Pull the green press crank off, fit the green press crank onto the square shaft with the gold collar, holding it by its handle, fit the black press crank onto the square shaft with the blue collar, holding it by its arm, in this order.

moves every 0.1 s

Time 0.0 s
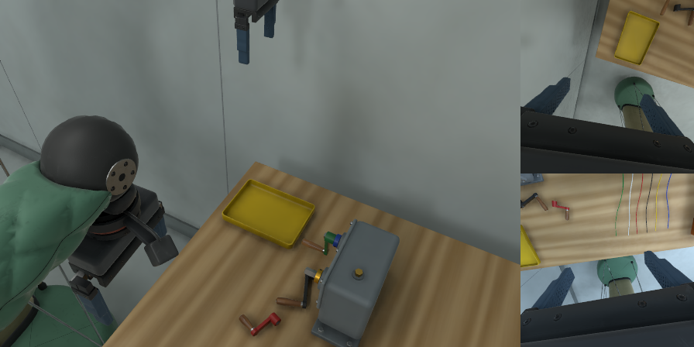C545 R457626327500600500458500409110e383595229 L497611454500600500458500409110e434476379

R499499501 L499499501
R504503505500500499500e505497503
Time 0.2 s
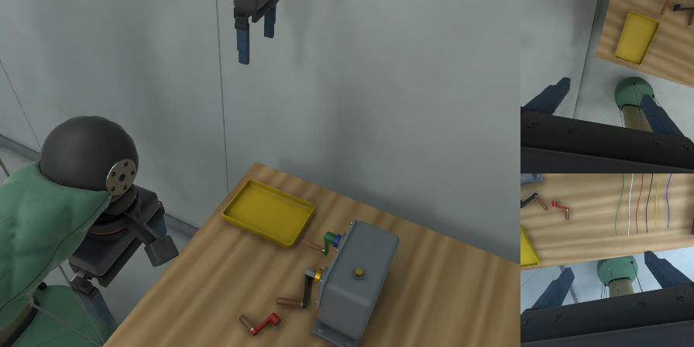C545 R458627327500600500458500409110e383595229 L497611454500600500458500409110e434476379

R511509512500501497500e511489505
R519516521500501496500e518494512
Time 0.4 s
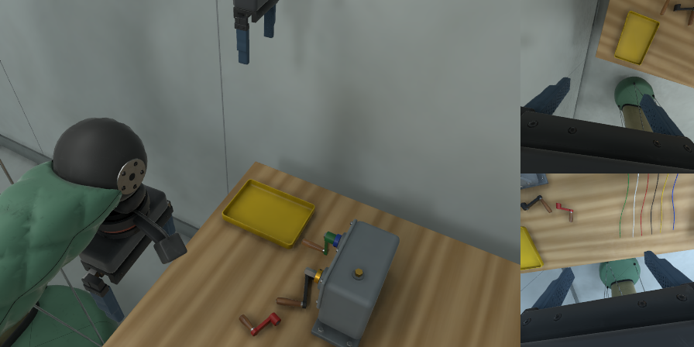C545 R461630330503600500458501409110e385593230 L497611454500600500458500409110e434476379

R526522527500501495500
R530526531500502494500
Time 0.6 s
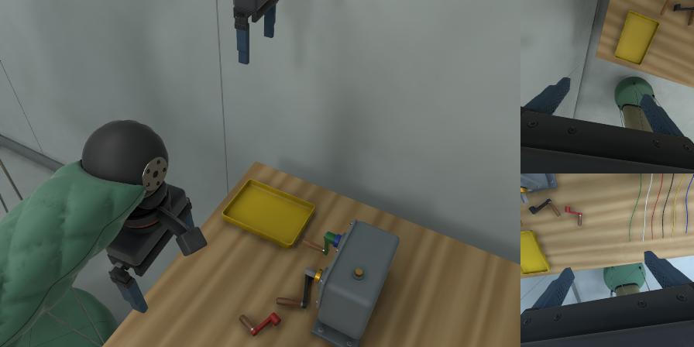C545 R467635336506600500457503410110e389594234 L497611454500600500458500409110e434476379

R531527532500502493500
R532528533500502492500
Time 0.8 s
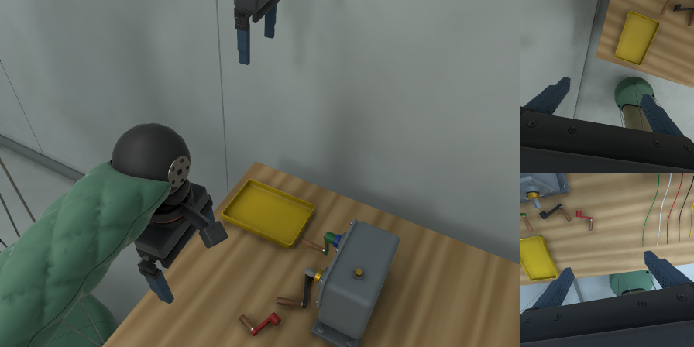C545 R474642343511599500456505411110e395597240 L497611454500600500458500409110e434476379

R531527532500502492500
R530527532500501493500
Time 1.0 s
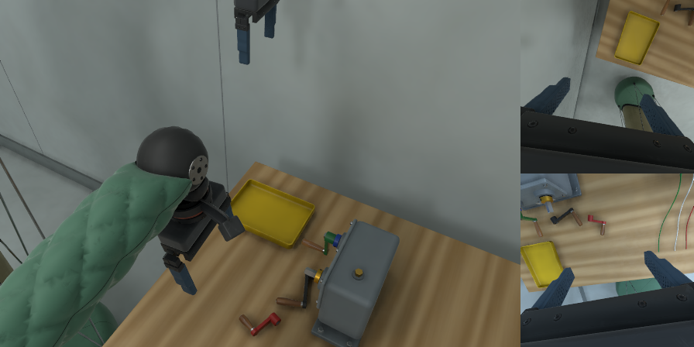C545 R481648351516599500455507411110e400601246 L497611454500600500458500409110e434476379

R531526531500501493500
R531528531500502492500
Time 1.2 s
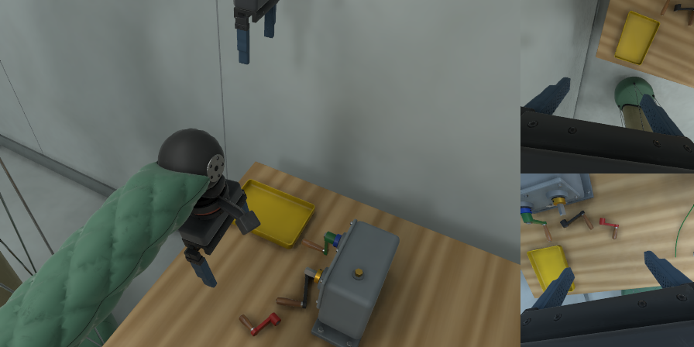C545 R488654357521598500454509412110e404604253 L497611454500600500458500409110e434476379

R532528531501502492500
R532528531501502493500
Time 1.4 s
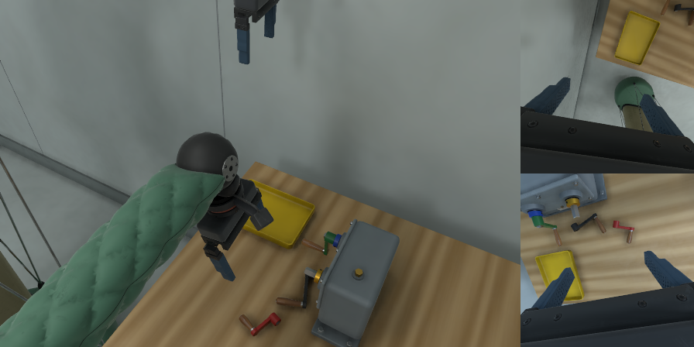C545 R495661364526597500453512412110e408607260 L497611454500600500458500409110e434476379

R531527531500502493500e516521536
R530526530500502492500
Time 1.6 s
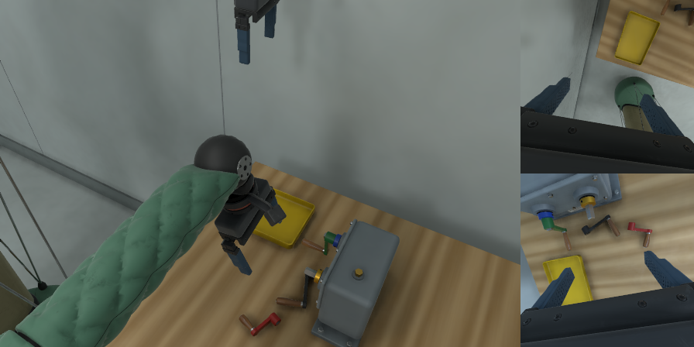C545 R502667372530595499453514413110e412611267 L497611454500600500458500409110e434476379

R529525529500501492500
R524520524500501494500
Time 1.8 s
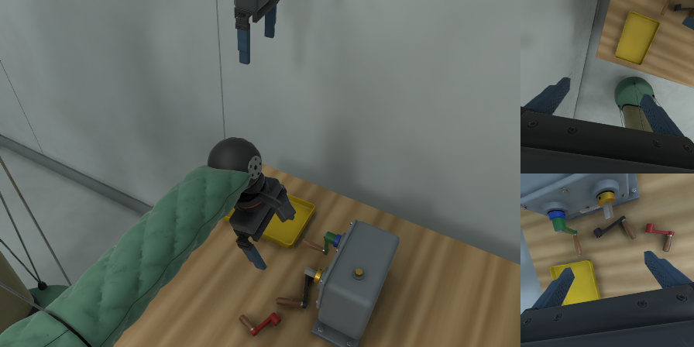C545 R509673378535594499453517413110e415614275 L497611454500600500458500409110e433476379

R516514517501501496500
R509507509501501497500
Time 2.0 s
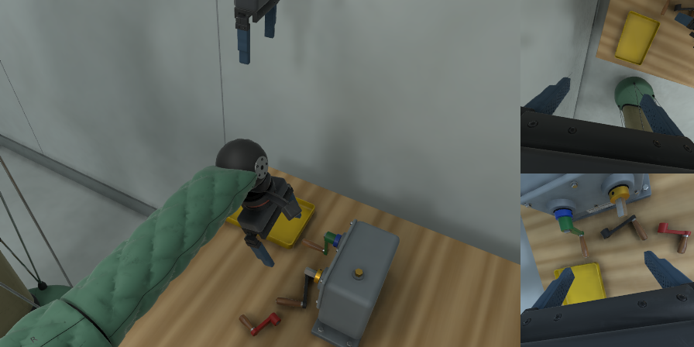C545 R512676381537593499452518414110e416616280 L497611454500600500458500409110e433476379

hold
R499498500 L498498499
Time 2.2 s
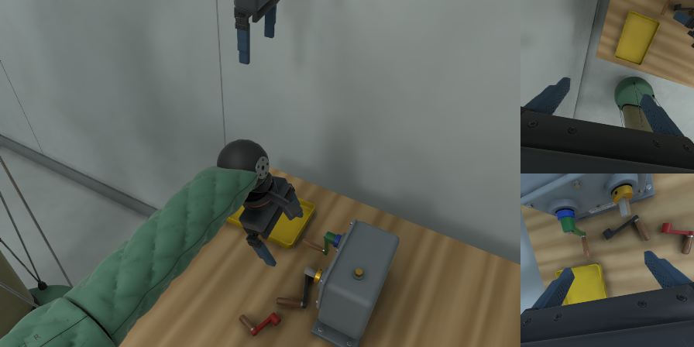C545 R512676381538593499452519414110e417616281 L497611454500600500458500409110e433476379

hold
hold
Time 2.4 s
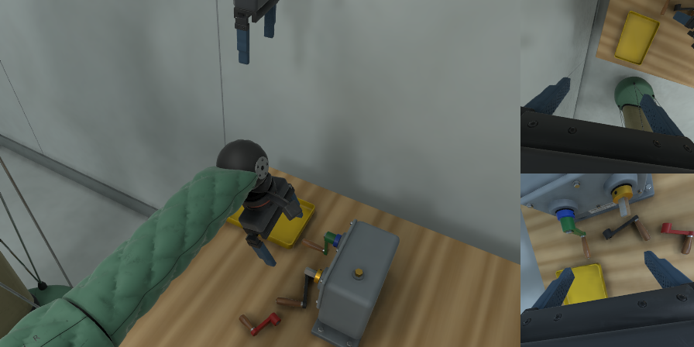C545 R512676381538593499452519414110e417616281 L497611454500600500458500409110e433476379

hold
hold
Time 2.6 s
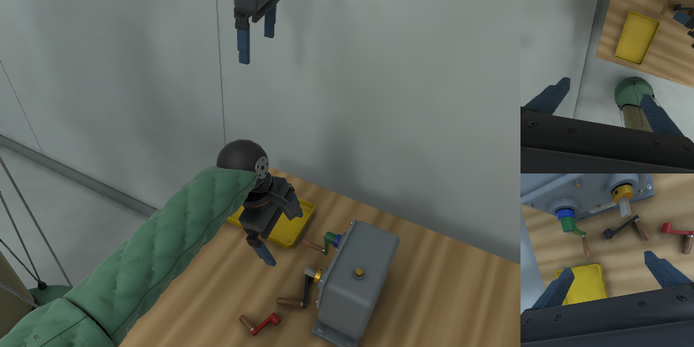C545 R512676382538593499452519414110e417616281 L497611454500600500458500409110e433476379

R497497500
hold
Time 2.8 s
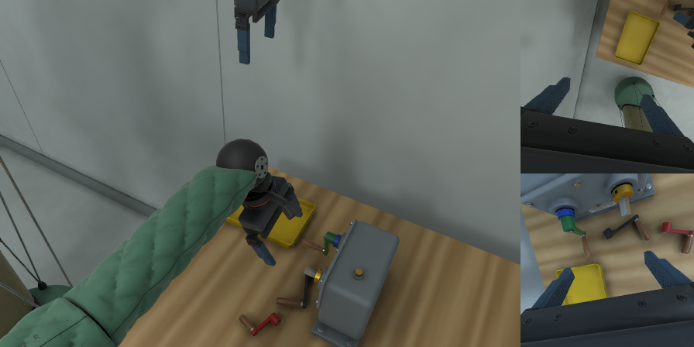C545 R512676382538593499452519414110e417616281 L497611454500600500458500409110e433476379

hold
hold
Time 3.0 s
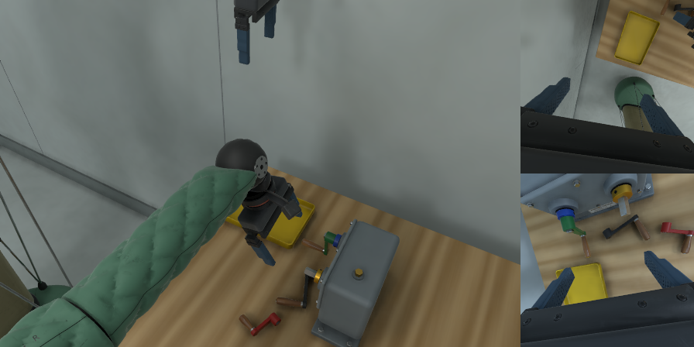C545 R512676382538593499452519414110e417616280 L497611454500600500458500409110e433476379

hold
R506505505500500500478
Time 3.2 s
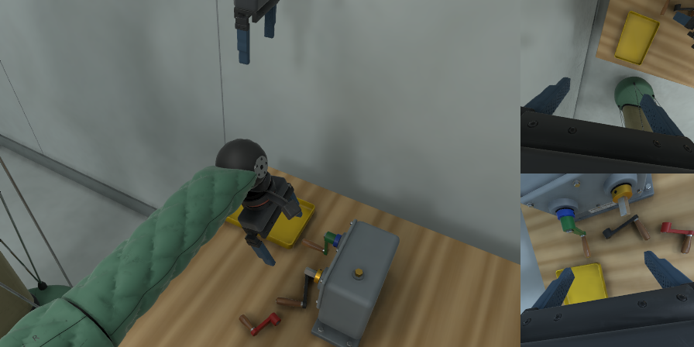C545 R512676382538593499452519414110e417616280 L497611454500600500458500409110e433476379

R515513511500500500460
R523521518499500500460
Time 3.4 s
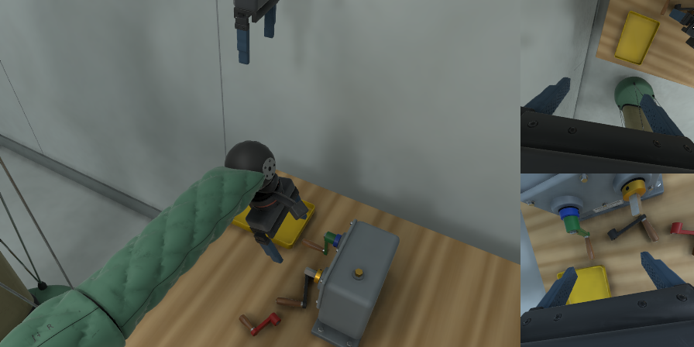C545 R517680385538593499452518414089e418617285 L497611454500600500458500409110e433476379

R528526521500500499460
R526530517500499499460e507515539
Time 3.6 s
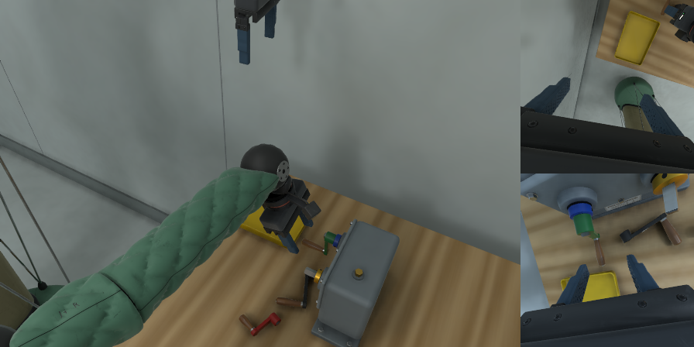C545 R523687390538593499453518414050e421619293 L497611454500600500458500409110e433476379

R521531509500499499472
R514526504500500499500
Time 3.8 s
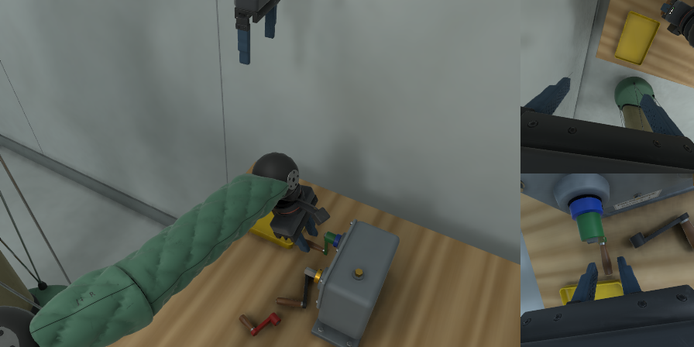C545 R528694392538593499453518414032e421622300 L497611454500600500458500409110e433476378

R508519500
R504509499
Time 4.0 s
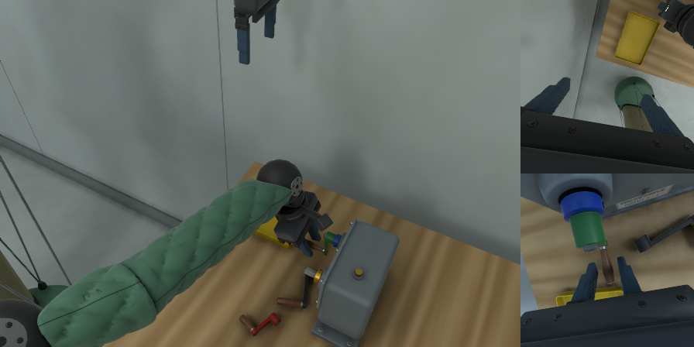C545 R529698392538593499453518414032e422623303 L497611454500600500458500409110e433475378

hold
R499499500
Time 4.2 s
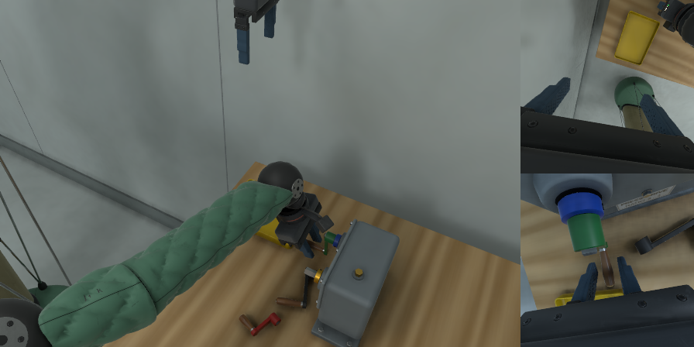C545 R530698392538592499453519414032e422623303 L497611454500600500458500409110e433475378

R498499499500500500468
hold
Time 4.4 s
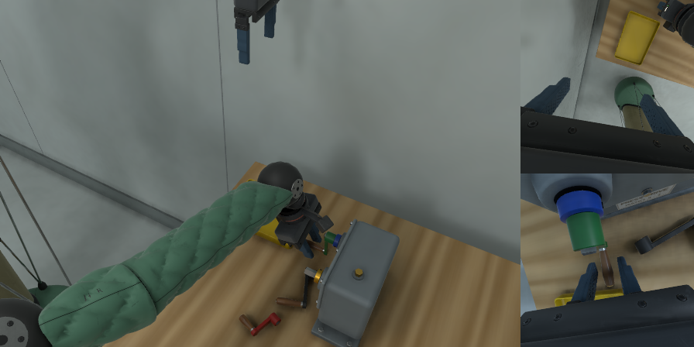C545 R530699392538592499453518414022e422623303 L497611454500600500458500409110e433476379

R499498499
hold
R499498500
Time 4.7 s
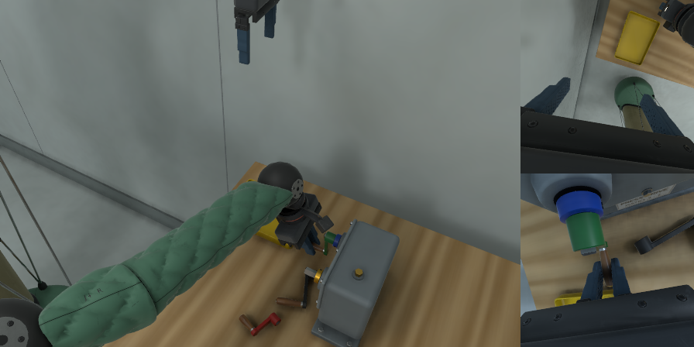C545 R530699392538592499453518414014e422623303 L497611454500600500458500409110e433476379

hold
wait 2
R499499500500500499500
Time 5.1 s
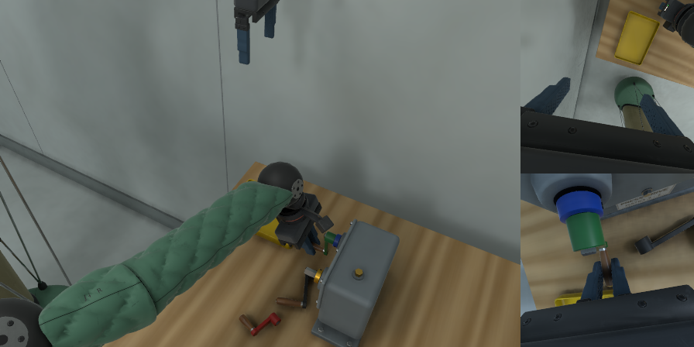C545 R530699392538592499453519414014e422623303 L497611454500600500458500409110e433476378

R498500500499500498500
R496500501499500498500
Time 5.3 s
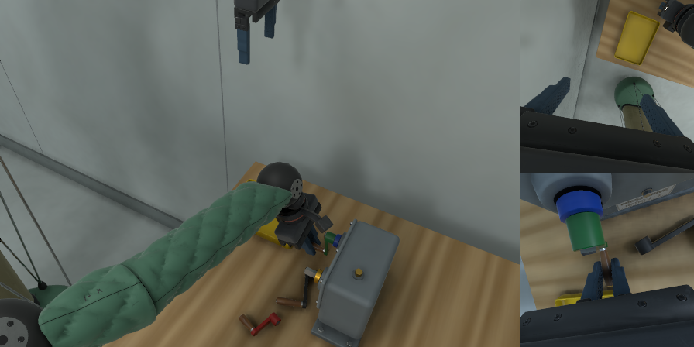C545 R530699392540592498453519414014e421623303 L497611454500600500458500409110e433476378

R494500502
R493500503
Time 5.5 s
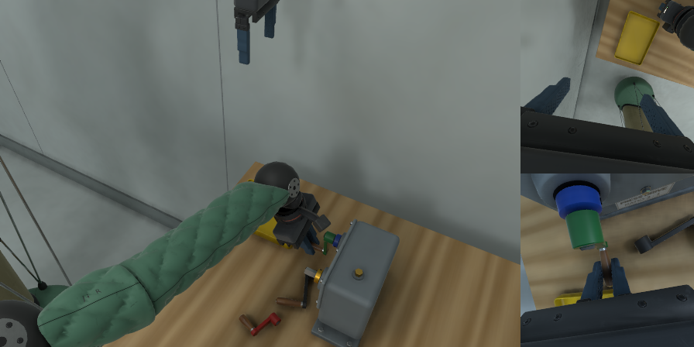C545 R529699392541591498453519414014e421624303 L497611454500600500458500409110e433476378

R493500503
R493500503
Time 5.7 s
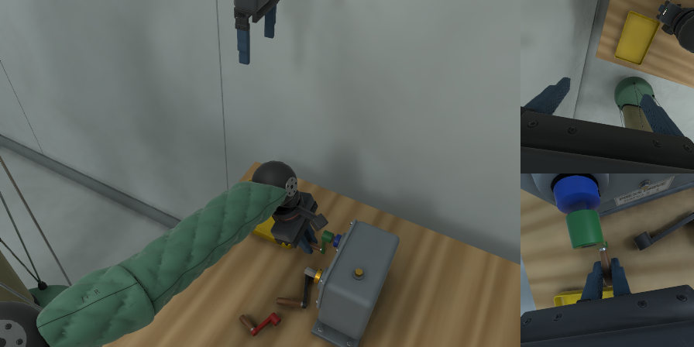C545 R528699393541591498453519414014e421624303 L497611454500600500458500409110e433476379

R493500503500500501500
R493499503
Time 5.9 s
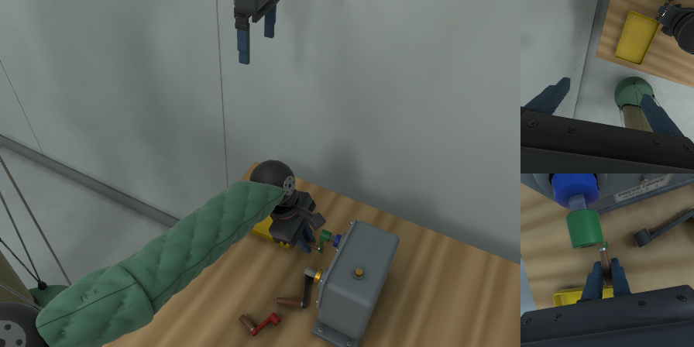C545 R527699393540591498453519414014e421624302 L497611454500600500458500409110e433476379

R492499504501500502500
R493499503
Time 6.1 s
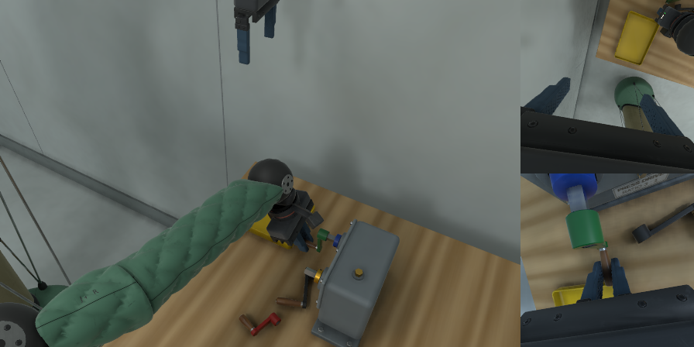C545 R526699394540592498453519414014e421624302 L497611454500600500458500409110e433476379

R493499503
R493498502
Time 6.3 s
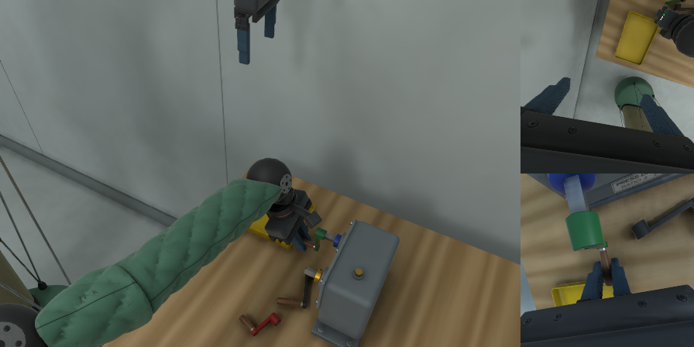C545 R525699395539592499453519414014e421624302 L497611454500600500458500409110e433476378

R494497502500499500500
R495497502
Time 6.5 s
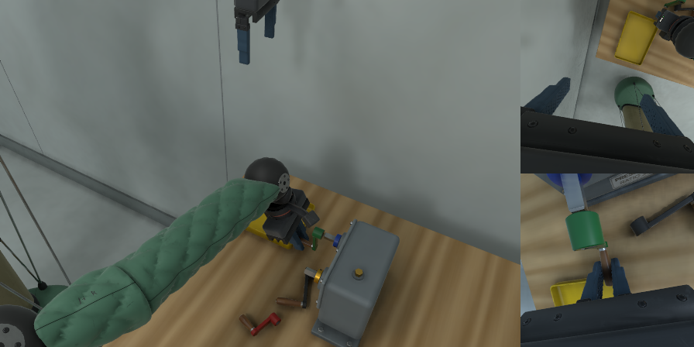C545 R524699395539592499453519414014e421625302 L497611454500600500458500409110e433476378

hold
hold
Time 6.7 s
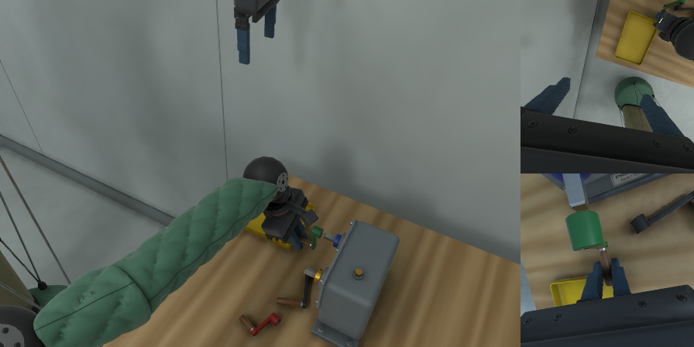C545 R523699395539592499453519414014e420625302 L497611454500600500458500409110e433476378

R492498488494500504500
R484497475487500508500e504493501
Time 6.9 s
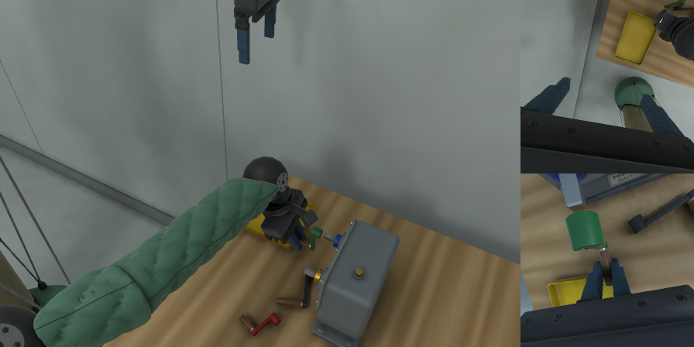C545 R522699393536593495453514413014e421623301 L497611454500600500458500409110e433476378

R477496463481501512500
R471495454477501515500
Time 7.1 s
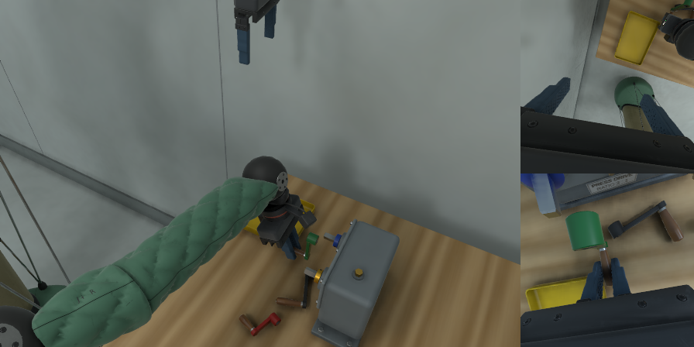C545 R517699386529594483452499412014e422621300 L497611454500600500458500409110e433476378

R470493449474500517500
R472493452475500516500
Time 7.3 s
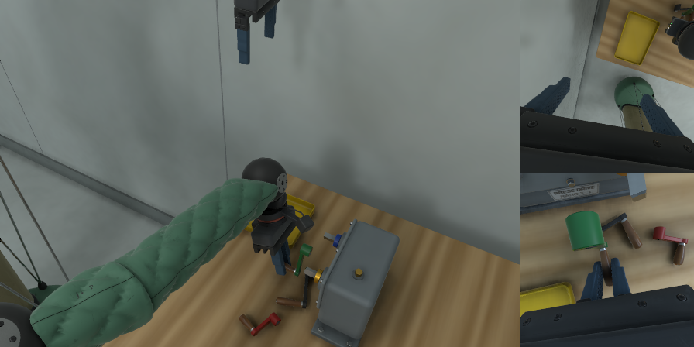C545 R511698374518592465454476415014e424616298 L497611454500600500458500409110e433476378

R478494464481501512500e505492506
R485495475487501509500e503498507
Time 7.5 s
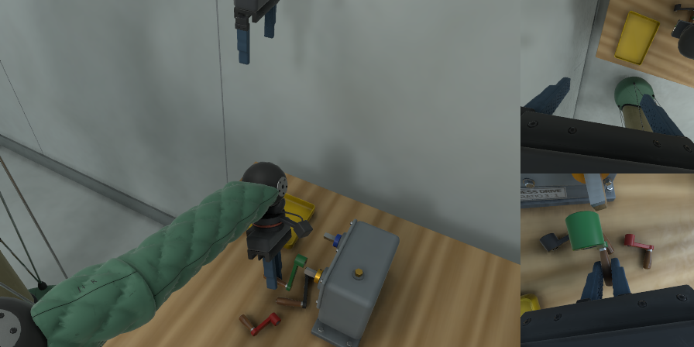C545 R507697366510587451456460419014e425613298 L497611454500600500458500409110e433476379

R491496487492500505500
R496496495
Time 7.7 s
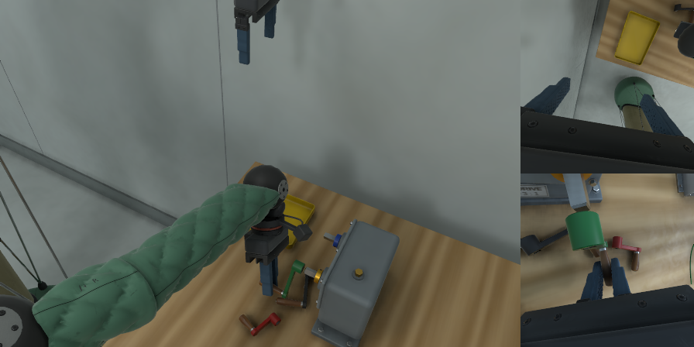C545 R505697363506584446458453422014e425613299 L497611454500600500458500409110e433476379

hold
hold
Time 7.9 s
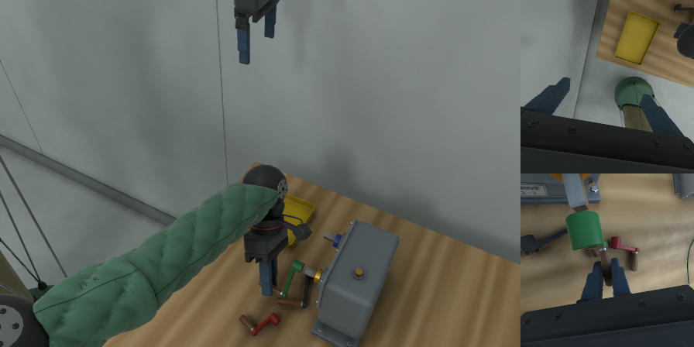C545 R505696363506584445458452423014e425613299 L497611454500600500458500409110e433476378

hold
R500499499
R501499499
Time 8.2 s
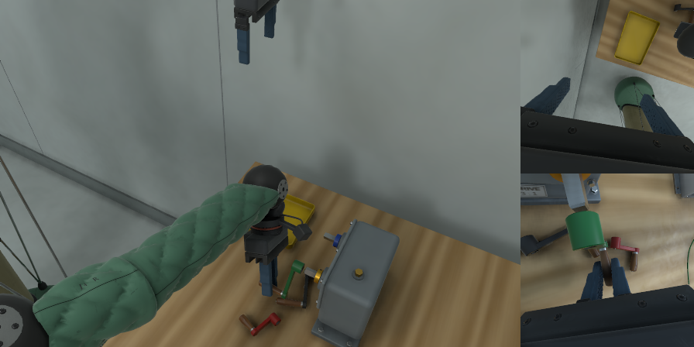C545 R505696363506584445458452423014e425613299 L497611454500600500458500409110e433476378

R501498499
R501498498
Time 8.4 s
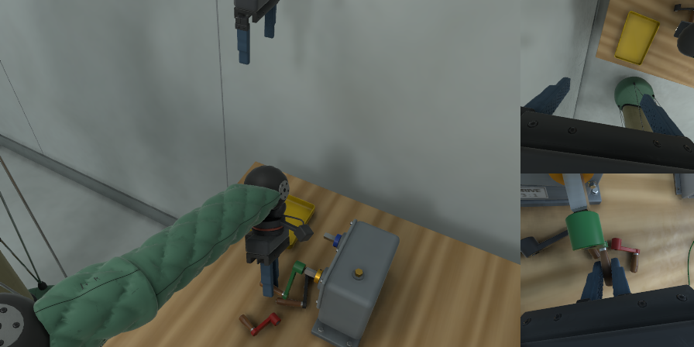C545 R505696363506584445458452423014e425613299 L497611454500600500458500409110e433476378

R502498498
R502498498
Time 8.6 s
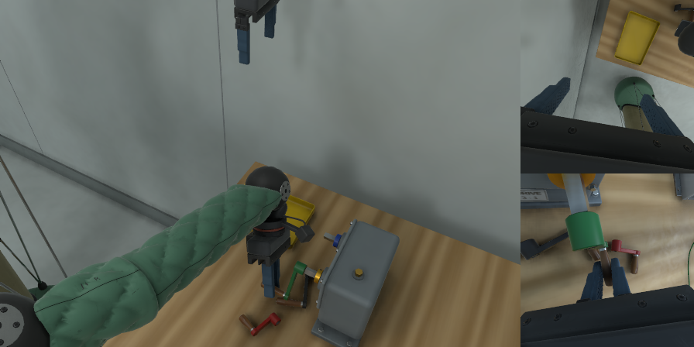C545 R506696362506584445458452423014e425612299 L497611454500600500458500409110e433476378

R503497498
R503498497
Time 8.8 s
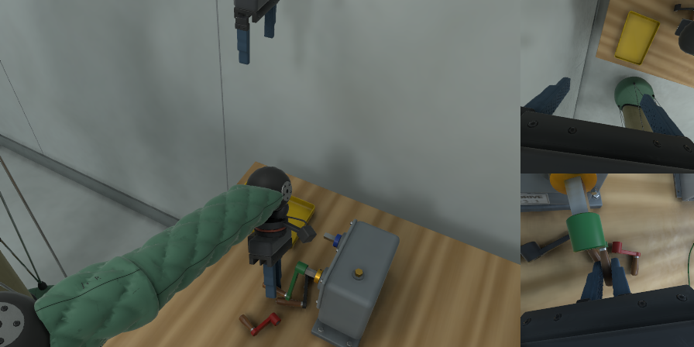C545 R507696362506584445458452423014e426612299 L497611454500600500458500409110e433476378

R504498497
R504497497
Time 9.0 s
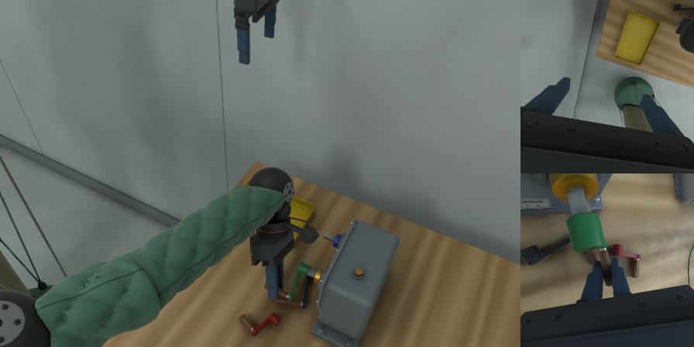C545 R508696361506584445458452423014e426612300 L497611454500600500458500409110e433476378

R504497497
R504496497
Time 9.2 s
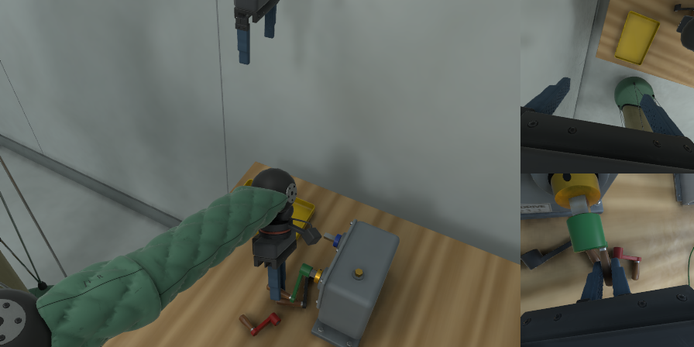C545 R509696360506584445458452423014e426612300 L497611454500600500458500409110e433476378

R504496498
R504496497
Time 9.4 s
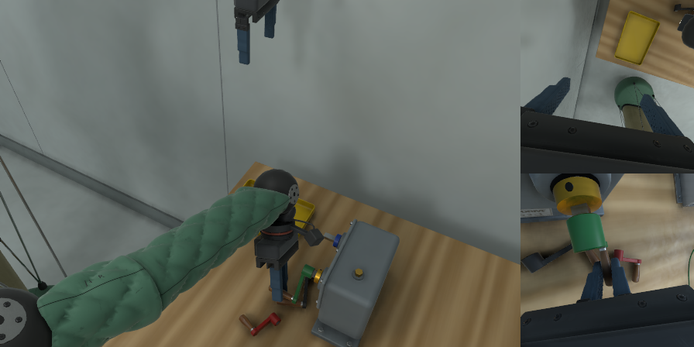C545 R510696360506584445458452423014e426611300 L497611454500600500458500409110e433476378

R505496497
R505496497
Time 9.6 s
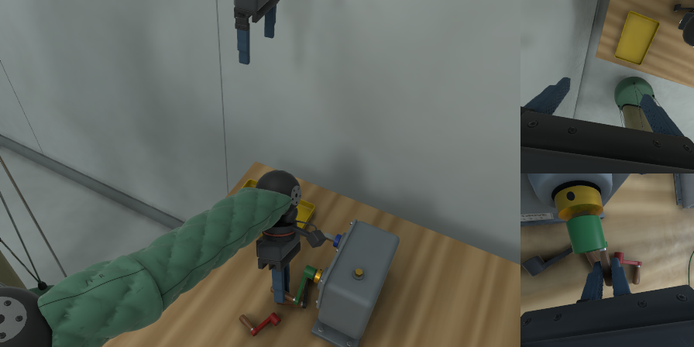C545 R511696359506584445458452423014e426611300 L497611454500600500458500409110e433476378

R503496498
R502496499500500499500
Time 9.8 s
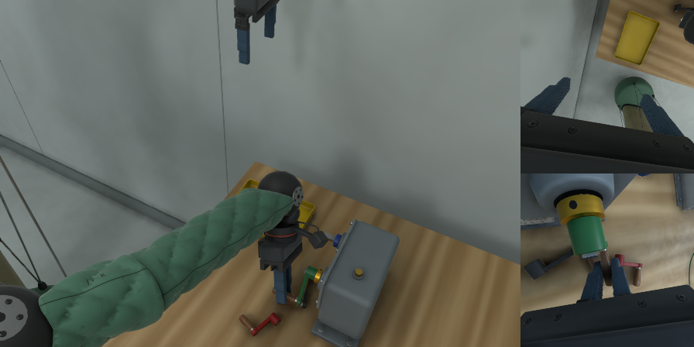C545 R512697359506584446458452423014e426611301 L497611454500600500458500409110e433476379

hold
R498497500
R499497500
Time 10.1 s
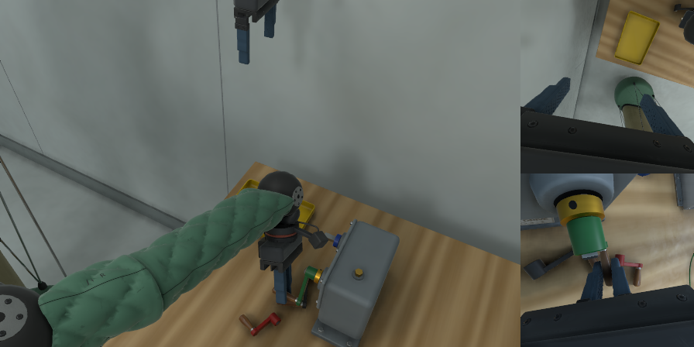C545 R512697359506584446458453423014e426611300 L497611454500600500458500409110e433476379

R499497500
hold
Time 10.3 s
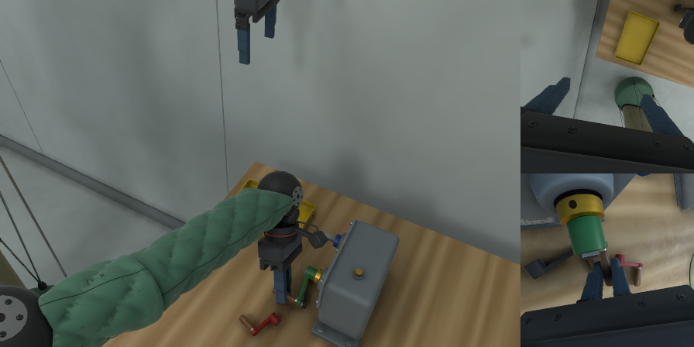C545 R512697359506584446458453423014e426611300 L497611454500600500458500409110e433476378

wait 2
R498496500
R498496501
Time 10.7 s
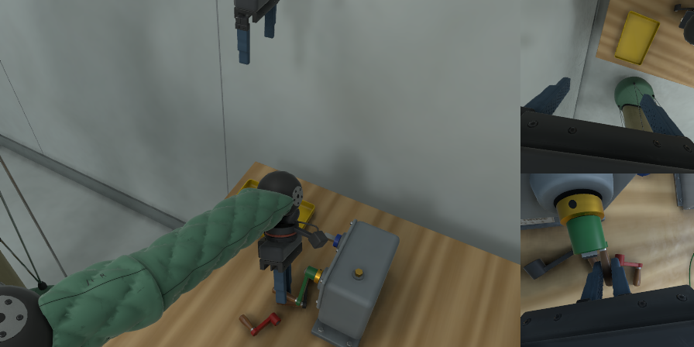C545 R512696359506584446458453423014e426611300 L497611454500600500458500409110e433476378

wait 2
R498498499
hold
